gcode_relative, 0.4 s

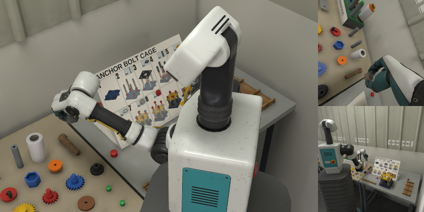R 516 -357 207, -1 -32 -95, 100 3 -2, 25, tips 14 28 124, 19 68 128, 2 67 127, -10 40 66, -21 39 59. Base. Camera -75 650 1237, 20 -73 -66, -97 -25 -2

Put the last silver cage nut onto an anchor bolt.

G91 G1 X0.0 Y0.8 Z0.2 A0.0 B0.0 C0.0 S9.9
M100 (base) 5.5 17.4 -10.2
